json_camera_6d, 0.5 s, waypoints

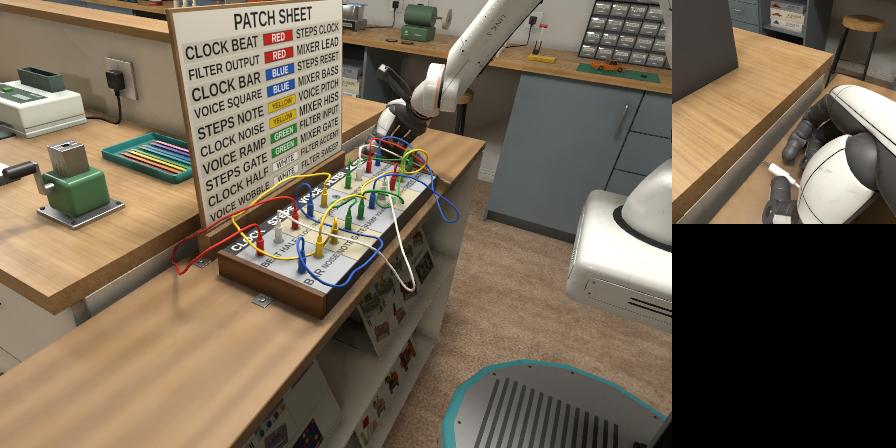R 75 -185 1127, -57 63 52, 22 -50 84, 10, tips 25 44 154, 25 89 157, 9 62 105, -14 57 94, -30 56 85. Base. Camera 421, 6 -86 -51
{"arm": {"position": [0.075, -0.185, 1.127], "rotation": [-0.789, -0.595, -0.150, 0.217, -0.499, 0.839], "gripper": 0.010, "thumb": [0.025, 0.044, 0.154], "index": [0.025, 0.089, 0.157], "middle": [0.009, 0.062, 0.105], "ring": [-0.014, 0.057, 0.094], "little": [-0.030, 0.056, 0.085]}, "base": [0.000, 0.000, 0.000]}

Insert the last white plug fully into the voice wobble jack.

{"arm": {"position": [0.072, -0.177, 1.131], "rotation": [-0.787, -0.600, -0.142, 0.223, -0.492, 0.842], "gripper": 0.003, "thumb": [0.024, 0.049, 0.154], "index": [0.025, 0.084, 0.156], "middle": [0.009, 0.062, 0.106], "ring": [-0.014, 0.057, 0.094], "little": [-0.030, 0.055, 0.085]}, "base": [0.000, 0.000, 0.000]}
